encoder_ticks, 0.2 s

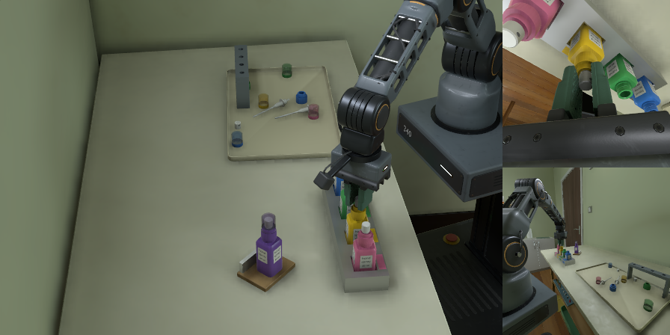R joints -34 34 82 0 64 1, 491 296 129, 0 0 -100, 56 -83 0, 15. Torso joints 408. Base. Camera 1086 1373 1082, -27 -76 -58, -93 36 -3
1656,2434,2981,2049,2780,2054,15,408,0,0,2048

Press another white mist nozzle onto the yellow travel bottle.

1656,2433,2981,2048,2781,2054,26,408,0,0,2048
